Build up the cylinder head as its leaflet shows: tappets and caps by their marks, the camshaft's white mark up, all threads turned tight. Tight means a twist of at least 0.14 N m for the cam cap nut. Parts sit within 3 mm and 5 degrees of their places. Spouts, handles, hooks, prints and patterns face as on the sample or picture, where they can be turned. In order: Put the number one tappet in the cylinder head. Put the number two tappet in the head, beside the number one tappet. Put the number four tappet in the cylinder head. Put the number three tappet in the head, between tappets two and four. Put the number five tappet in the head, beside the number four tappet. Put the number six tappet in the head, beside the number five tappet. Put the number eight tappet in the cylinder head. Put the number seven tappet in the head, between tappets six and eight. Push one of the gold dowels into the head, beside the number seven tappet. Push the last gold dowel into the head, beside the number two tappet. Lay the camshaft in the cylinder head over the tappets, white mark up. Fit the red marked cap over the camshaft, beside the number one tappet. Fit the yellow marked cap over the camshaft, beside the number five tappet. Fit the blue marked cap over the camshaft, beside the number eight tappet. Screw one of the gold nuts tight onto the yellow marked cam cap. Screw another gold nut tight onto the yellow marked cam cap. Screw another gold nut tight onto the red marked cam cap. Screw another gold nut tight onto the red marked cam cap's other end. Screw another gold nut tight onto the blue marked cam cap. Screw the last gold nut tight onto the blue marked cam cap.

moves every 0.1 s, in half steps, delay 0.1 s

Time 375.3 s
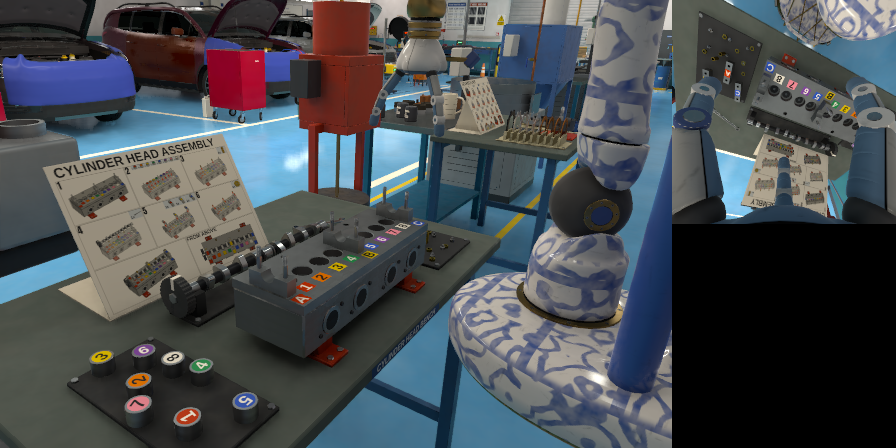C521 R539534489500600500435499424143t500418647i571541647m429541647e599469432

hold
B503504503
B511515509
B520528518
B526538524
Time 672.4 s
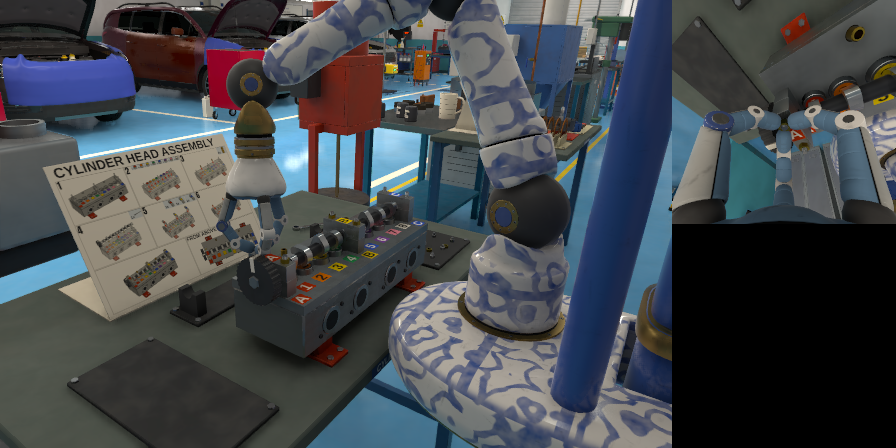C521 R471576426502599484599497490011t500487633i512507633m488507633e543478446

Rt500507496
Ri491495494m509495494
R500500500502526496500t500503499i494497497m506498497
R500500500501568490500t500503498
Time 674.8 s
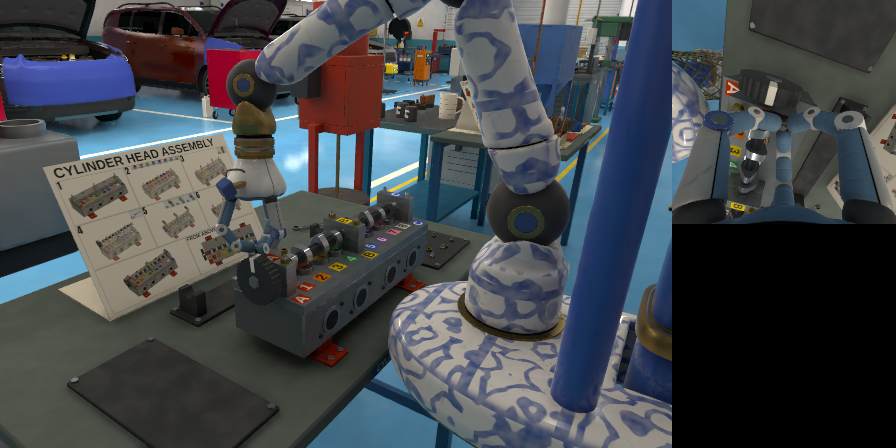C521 R471576426502599484441514580008t500488631i510506631m489506632e541474428

R502500500502612484500
R502500500502612484500
R502500500502612482500i493494495m510496492
R502500498502612482500
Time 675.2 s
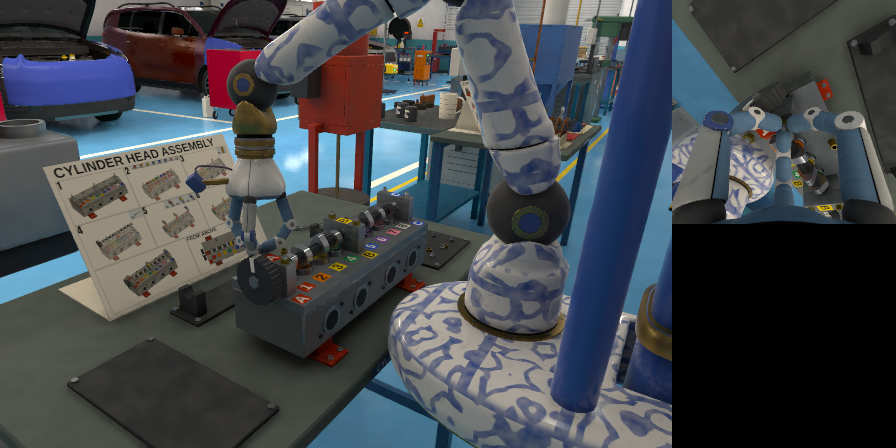C521 R471576427501599484520515597009t500488631i510507630m489506633e541474425

R502500498502612484500
R502500498502612484500
R500500498500592486500t500503499i496497498m505498497
R500500498501556492500t500501500i499500500m500500501
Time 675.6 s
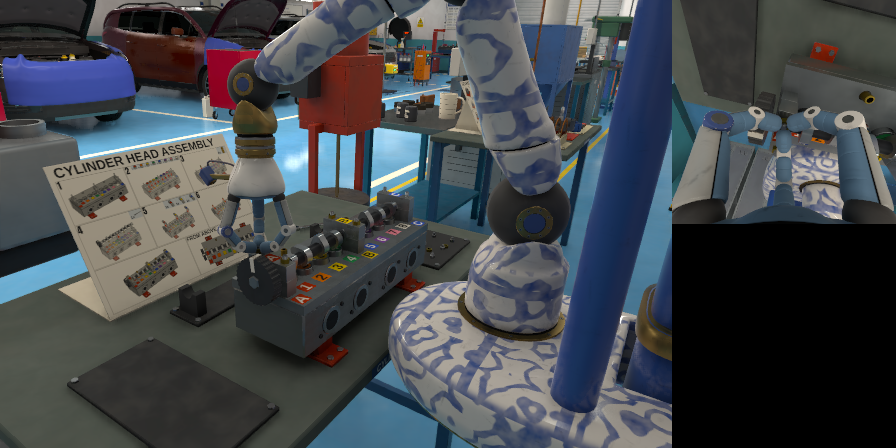C521 R471576427502599484586507550008t500488631i511506631m490506631e541474423

R500498498500502500500t500499500i500501499m499500500
R502496498499440508500t500498500i501501499m498501500
R500496500498400514500t500497500i502501499m497501500
R500498500498388516500t500497500m497501500
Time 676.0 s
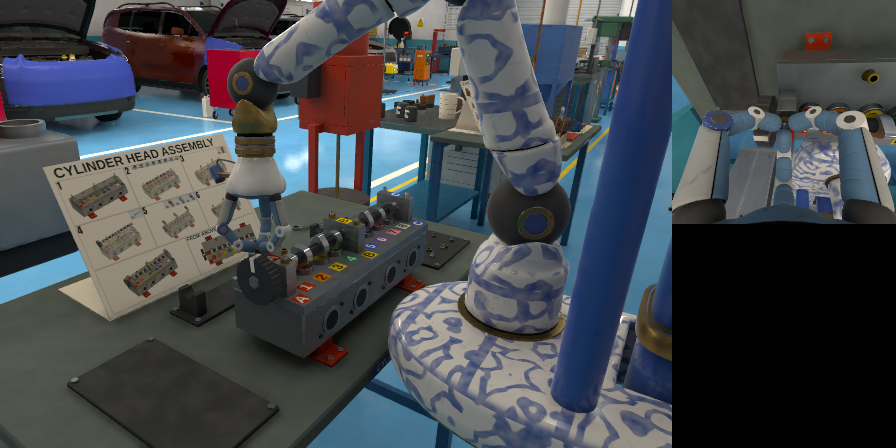C521 R471576426502599484589506546011t500488631i512508632m489506632e541474423

R500500500498388518500
R500500500498388518500t500498501i501500501m498501501
R500500502498388516500i501500501
R500500502498388516500i502500502m499501501
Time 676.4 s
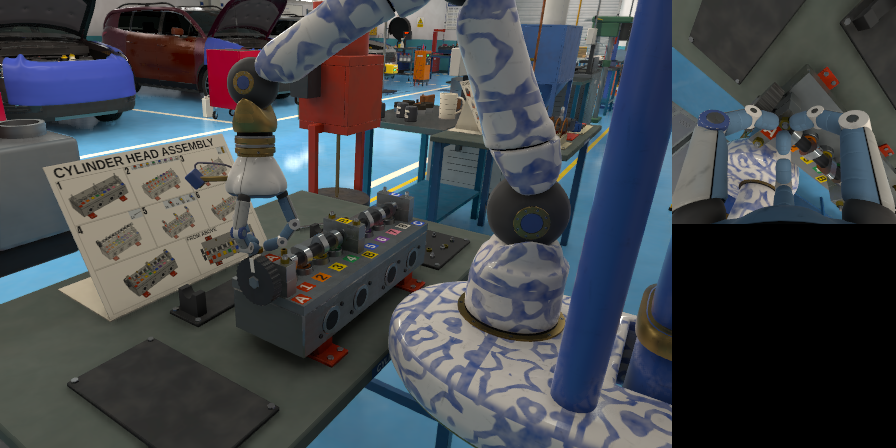C521 R471576426502599484525515596015t500484632i513508631m486507632e541474425

R500500500498388516500t500499500i501500501
R500498500498388516500t500499500
R500500500498388516500
R500500500498388516500
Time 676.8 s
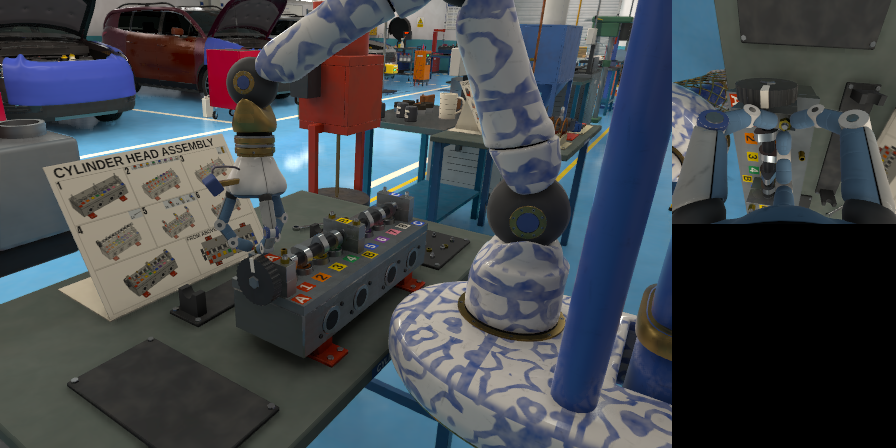C521 R471575426502599484445514582018t500483632i514508632m485508633e541474427

R500500500498388516500
R500500500498388516500
R500500500498388516500
R500500500498390516500
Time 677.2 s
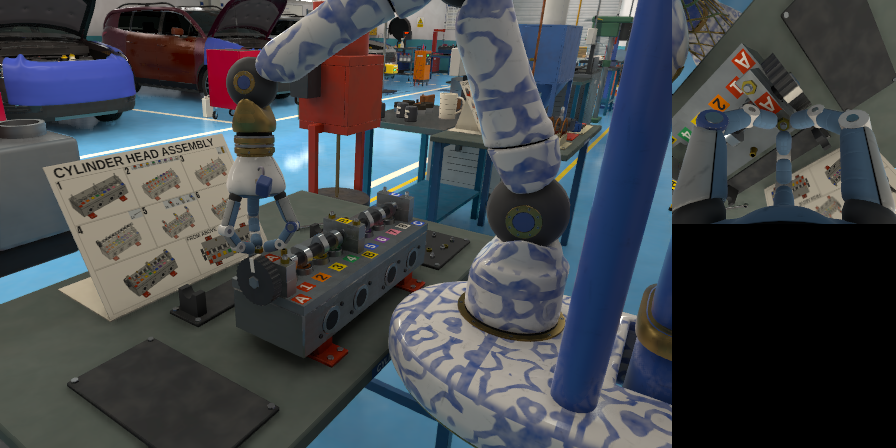C521 R471576426502599484401504514018t500483632i514508632m485508633e542474429

R500500500498388516500
R500500500498388516500
R500500500498388516500
R500500500498388516500
